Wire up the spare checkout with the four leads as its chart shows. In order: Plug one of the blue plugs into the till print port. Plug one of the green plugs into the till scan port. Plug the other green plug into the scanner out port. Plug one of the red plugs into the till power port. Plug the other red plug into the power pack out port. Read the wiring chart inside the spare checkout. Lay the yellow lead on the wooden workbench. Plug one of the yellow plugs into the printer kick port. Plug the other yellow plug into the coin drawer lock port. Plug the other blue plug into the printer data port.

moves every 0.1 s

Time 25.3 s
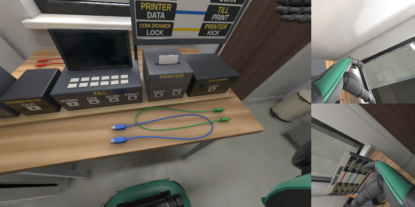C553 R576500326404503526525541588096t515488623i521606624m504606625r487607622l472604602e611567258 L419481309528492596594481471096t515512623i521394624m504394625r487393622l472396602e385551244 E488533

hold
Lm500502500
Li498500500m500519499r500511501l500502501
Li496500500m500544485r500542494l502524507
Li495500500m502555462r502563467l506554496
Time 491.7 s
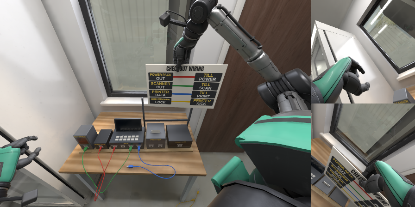C535 R526536368500600501489499599000t515542623i520556625m504553625r488550620l472551609e592535315 L384591311475547585514588455017t515476624i515431626m506457574r490460566l479461560e395580175 E468534

R515502464
R509501478
R504501491t502530484m500493496
hold
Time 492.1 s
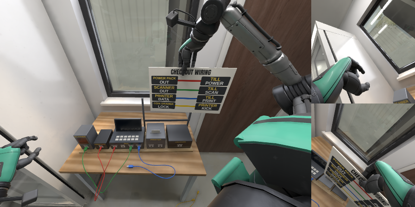C535 R529536361500600501489499599000t515542623i519556625m504553625r488550620l472551609e598535310 L384591311475547585514588455017t515476624i515431626m506457574r490460566l479461560e395580176 E468534

hold
R499499501499500500500
hold
R500499499
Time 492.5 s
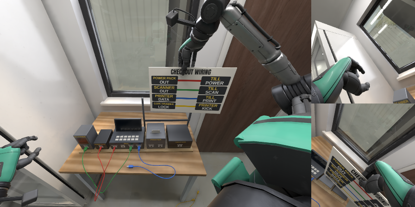C535 R529536361500600500489500599000t515542623i519556625m504553625r488550620l472551609e598535310 L384591311475547584514588455017t515476624i515431626m506457574r490460566l479461560e395580175 E468534

hold
hold
B499500495
B496501487
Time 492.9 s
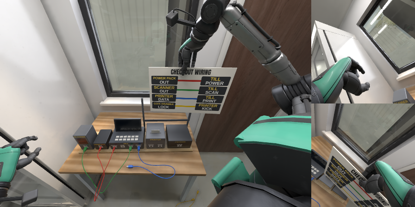C535 R529536361500600500489500599000t515542623i519556625m504553625r488550620l472551609e597535310 L384591311475547584514588455017t515476624i515431626m506457574r490460566l479461560e395580175 E468534

B493502476
B489503467
B486503457
Rt501529485r500498499 B483504448
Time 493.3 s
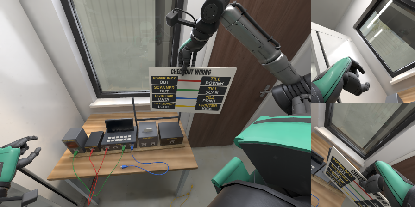C535 R529536361500600500489500599000t515542623i519556625m504553625r488550620l472551609e596535312 L384591311475547584514588455017t515476624i515431626m506457574r490460566l479461560e396580174 E468534

B482505439
B480506432
B478506426
B475506420
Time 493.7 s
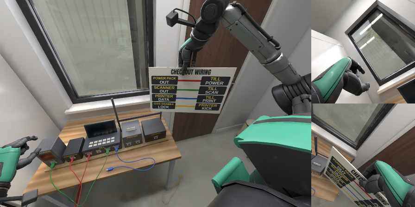C535 R529536361500600500489500599000t515542623i519556625m504553625r488551620l472551609e595535313 L384591311475547584514588455017t515476624i515431626m506457574r490460566l479461560e396580173 E468534

B474507416
B473507413
B473508412
B473508411
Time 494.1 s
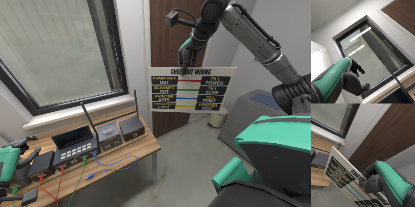C535 R529536361500600500489500599000t515542623i519556625m504553625r488551620l472551609e594535314 L384591311475547584513588455017t515476624i515431626m506457574r490460566l479461560e396580174 E468534

B473508412
B474507414
B475507418
B476507422
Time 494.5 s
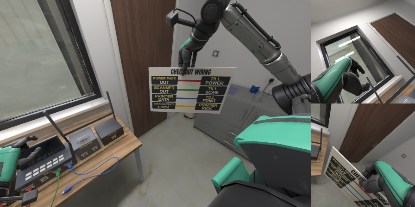C535 R529536361500600500489500599000t515542623i519556625m504553625r488551620l472551609e595535313 L384591311475547584514588455017t515476624i515431626m506457574r490460566l479461560e396580174 E468534

B477506428
B480505434
B483504442
B485504450
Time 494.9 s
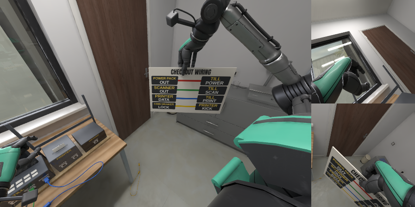C535 R529536361500600500489500599000t515542623i519556625m504553625r488551620l472551609e596535312 L384591311475547585514588455017t515476624i515431626m506457574r490460566l479461560e395580175 E468534

B487503460
B490502470
B494501480
B497501490
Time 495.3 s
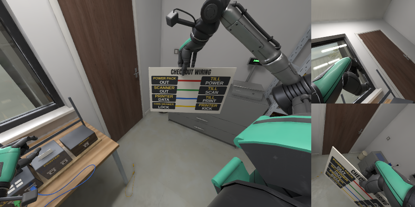C535 R529536361500600500489500599000t515542623i519556625m504553625r488551620l472551609e597535311 L384591311475547585514588455017t515476624i515431626m506457574r490460566l479461560e395580176 E468534

hold
hold
hold
hold
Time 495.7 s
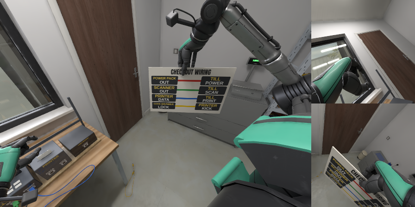C535 R529536361500600500489500599000t515542623i519556625m504553625r488551620l472551609e598535309 L384591311475547584514588455017t515476624i515431626m506457574r490460566l479461560e395580175 E468534

hold
R497511502500494500500 L502504498498500501500
R492524505500487500500 L502509498496500501500
R489535508500483500500t501529485i500478489r500498499 L502512498495501501500
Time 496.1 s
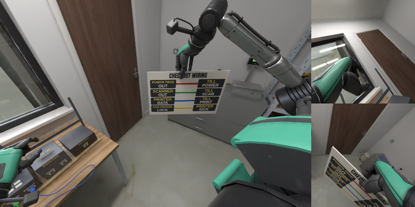C535 R527542362500600500478500598000t515542623i519556625m504553625r488551620l472551609e600536308 L385593310474550583513587452017t515476624i515431626m506457574r490460566l479461560e395579175 E468534

R489537509500481500500 L502512498495501502500
R489539509500480500500 L503512497495501502500
R489539508501480500500 L503513497495501502500
R489539508501480501500 L503514497495501502500
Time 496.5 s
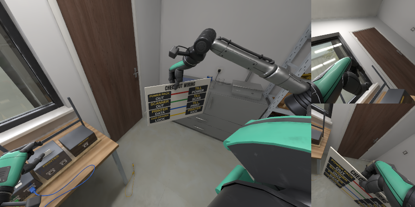C535 R523558365501600500453500588000t515542623i521555625m504553625r487551621l472551609e603536303 L386598309474555580509584446017t515476624i515431626m506457574r490460566l479461560e394578175 E468534

R489538508501480501500 L503515497494500502500
R489538508500481500500 L503515497494500502500
R489538507500481500500 L503515498494501502500
R490539506500480500500 L503516497493501502500
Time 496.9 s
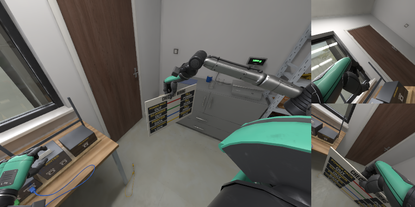C535 R518573368501600499431501572000t515542623i521555625m504553625r487551621l472551609e603538303 L387605308473560575507579439017t515476624i515431626m506457574r490460566l479461560e394577174 E468534

R491539505501480501500 L504516497493501502500
R491538505501480501500 L504516496494501502500
R491538505501481500500 L503515497494501502500
R491538505500481500500 L503515497494501502500
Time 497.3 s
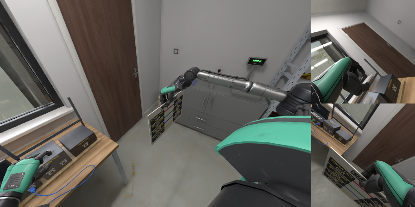C535 R515589370501600500414501551000t515542623i521555625m504553625r487552621l472551609e601541306 L388611307472566570504574432017t515476624i515431626m506457574r490460566l479461560e393576175 E468534

R491538504500481500500 L503515497494501503500
R492539503500480500500 L504517497493501502500
R493538501501480500500 L504516497493501502500
R494538500501480500500 L504515497494501502500
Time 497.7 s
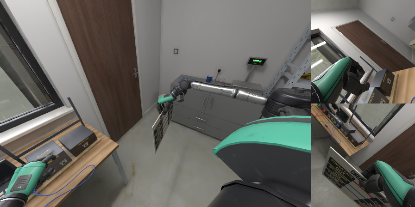C535 R512604371500600500403500525000t515542623i521555625m504553625r487552621l472551609e597546310 L390618305471571564500567426017t515476624i515431626m506457574r490460566l479461560e392575176 E468534

R494538499501481500500e486512511 L504516496494501503500
R494538499500481500500 L503516497494500502500
R494537499500480500500 L503516497493500502500
R495539498500480500500 L504516497493501502500
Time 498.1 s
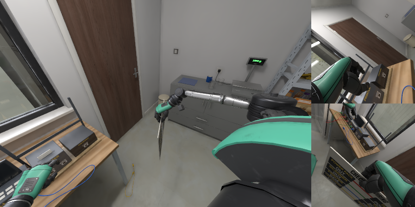C535 R509620371500600499400500498000t515542623i521555625m504553625r487552621l472551609e590552315 L391625304469575558498561420017t515476624i515431626m506457574r490460566l479461560e391575177 E468534

R495538498501480500500 L504515497494501502500
R496538497501481500500 L503516497494501502500
R496538495501481500500 L503516497494501502500
R497538494500480500500 L504516497493501502500
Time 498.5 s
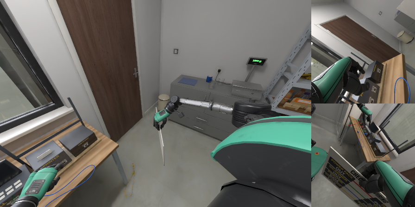C535 R507636369500600500404500472000t515542623i521555625m504553625r487552621l472551609e581560319 L392632302467579552495554416017t515476624i515431626m506457574r490460566l479461560e391576179 E468534

R498538493500480500500e475517507 L504515497493501502500
R498538493501480499500 L504515497494501502500
R498537494501481499500 L503516497494501502500
R498536493501480500500 L504517497494501502500
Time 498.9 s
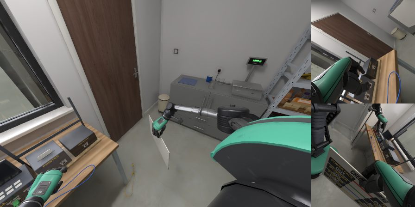C535 R507651367500600500415500447000t515542623i521555625m504553625r487552621l472551609e571568321 L394638301465582546492546411017t515476624i515431626m506457574r490460566l479461560e390576181 E468534

R499533492500480500500 L503516497493501503500
R500526492500480500500 L504516496493501503500
R502520491501481499500 L504515497494501502500
R504516491501481499500 L504516497494501502500e498501508
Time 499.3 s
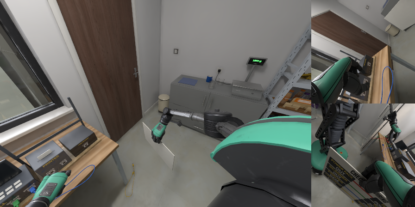C535 R507661363500600500433500426000t515542623i521555625m504553625r487552621l472551609e559574322 L395645299463584539489538408017t515476624i515431626m506457574r490460566l479461560e390577183 E468534

R504514490500480499500 L504516497494500502500
R503512490500480500500 L503515497494500502500
R503512490501480500500 L504516497493501502500
R503513490502481499500 L503516497493501502500
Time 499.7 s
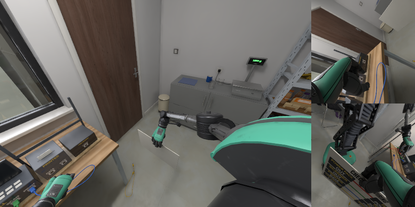C535 R509667359500600501456500410000t515542623i521555625m504553625r487552621l472551609e552576322 L396652298461586531487529405017t515476624i515431626m506457574r490460566l479461560e390578186 E468534

R501513490503481499500 L504516497494501502500
R499511491506482498500 L504516497494501502500
R496510491510484498500e508496502 L504516497494501502500
R495509491512485497500 L504516497494501502500
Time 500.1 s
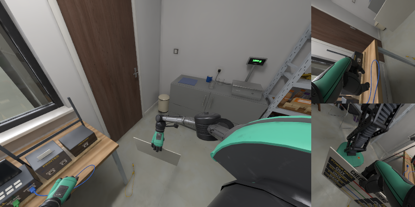C535 R508671356501599511479511403000t515542623i521555625m504553625r487552621l472551609e551577322 L398658297458588525485520403017t515476624i515431626m506457574r490460566l479461560e391580189 E468534

R495509491513485498500 L504516497493501503500
R494509491513486498500 L504516497493501503500
R494509491513486498500 L504516497494500502500
R494509491513486498500 L504516496494500502500
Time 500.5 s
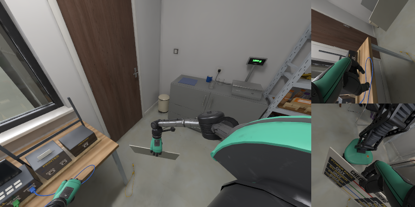C535 R505675353501596529499529404000t515542623i521555625m504553625r487552621l472551609e555576322 L399665295456588517484511402017t515476624i515431626m506457574r490460566l479461560e392583192 E468534

R495509491513485498500t501528486m501493497 L504516497494501502500
R495509492512485498500 L503516497494501502500
R495509492512485497500 L504516497494501502500
R495509491513485498500 L504516497493501502500
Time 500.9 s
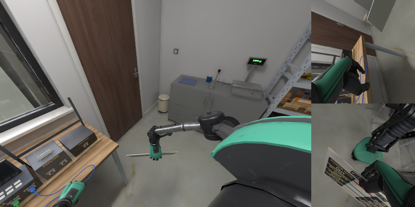C535 R503679351497589545520544413000t515542624i521555625m504554625r487552621l472551609e556576322 L400671294453588510483502402017t515476624i515431626m506457574r490460566l479461560e393585195 E468534

R495509491513486498500 L504516498493501502500
R495509492513486498500 L504516497494501502500
R495510492513485498500 L504516497494501503500
R495510492513485498500 L504517496494501503500
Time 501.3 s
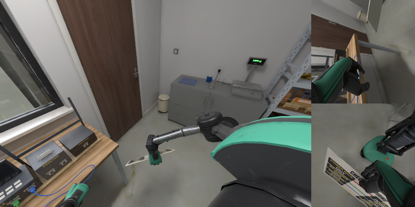C535 R501683349488580559538558428000t515542624i521555625m504554625r487552621l472551609e556577321 L402678292450586503481493402017t515476624i515431626m506457574r490460566l479461560e395588199 E468534

R496510491512485498500 L504516497494501502500
R495510492513486498500 L504516497494500502500e504504513
R496510492513486498500 L504516498494500502500e504504513
R495510492513485498500 L503514498494501502500
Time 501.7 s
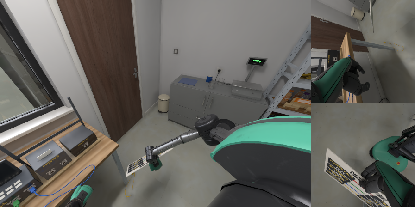C535 R499686346478570568552568448000t515541624i521554625m504554625r487552621l472551609e554579320 L403685291447585496481484403017t515476624i515431626m506457574r490460566l479461560e397590204 E468534

R496510492513485497500e491507497 L503513498495501501500
R496510492513485497500 L502511498495501502500
R496509493513486498500 L503511498496500502500
R496509493511487498500 L502510498496500502500
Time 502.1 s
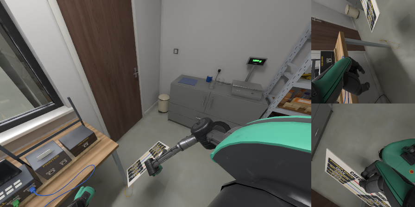C535 R496690343465558574563573472000t514541624i521554625m504554625r487552621l472551609e550583318 L404689290445583492481478404017t515476624i515431626m506457574r490460566l479461560e399592207 E468534

R497507494509489499500 L503510498496501501500
R498504497506493499500 L501506498
Rr501496498
L501500500
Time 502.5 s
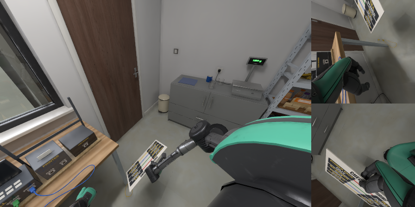C535 R495691342460553574566573483000t515541624i521554625m504554625r487552621l472551609e548585316 L404691289444582490480474405017t515476624i515431626m506457574r490460566l479461560e401593209 E468534

hold
hold
hold
hold
R502500501
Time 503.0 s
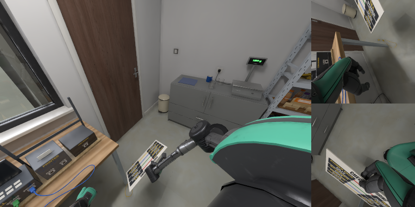C535 R495691342460554574566573483000t515541624i521554625m504553625r487552620l472551609e548585316 L405691289445583490480475405017t515476624i515431626m506457574r490460566l479461560e401593209 E468534

hold
hold
hold
hold
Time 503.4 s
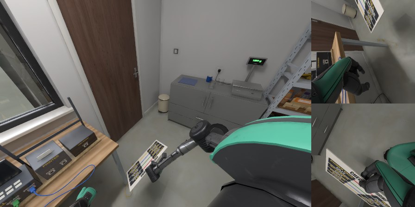C535 R496691342460554574566573483000t515541624i521554625m504553625r487552620l472551609e549585316 L405691289445583490480475405017t515476624i515431626m506457574r490460566l479461560e401593209 E468534

R500501500 L500502500
R500504500e501506499 L500505500e503507498
R500508499t502530485e503511498 L500508499e504512496
R500512499e504515499 L500512499e504517495
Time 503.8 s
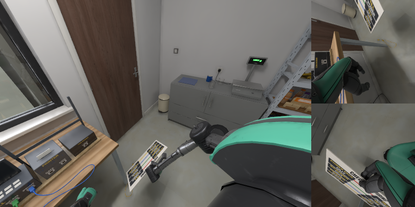C535 R496692342460554574566573483000t515541624i521554625m504553625r487552620l472551609e549585316 L405692289445583489480474405017t515476624i515431626m506457574r490460566l479461560e402594208 E468534

R500514500e503518499 L500514500e503520496
R500518500e503521500 L500518500e503523496
R501522500e503524500 L500521500e503526496
R500524500e502526499 L500525500e504528497
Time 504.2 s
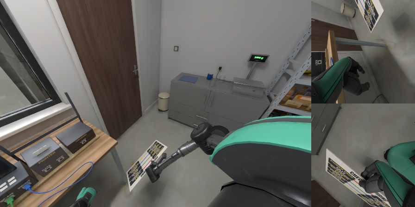C535 R496692342460554574566573483000t515541624i521554625m504553625r487552620l472551609e550585314 L405692288445583489480474405017t515476624i515431626m506457574r490460566l479461560e404594206 E468534

R500527500e501527498 L500527500e505529499
R500525500e501526499 L500526500e504527499
R500523499e502524501 L500523499e502525498
R500522499e502524501 L500522500e501525498
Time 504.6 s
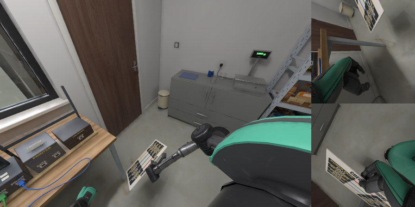C536 R497693340460554574566573483000t515541624i521554625m504553625r487552620l472551609e551586313 L406693287445583490480474405017t515476624i515431626m506457574r490460566l479461560e406596204 E468534

R500522500e502524501 L500522499e500525498
R500522500e502524502 L500522500e500525499
R500520500e503523503 L500520499e499524498
R500521500e502524502 L500521500e500525498
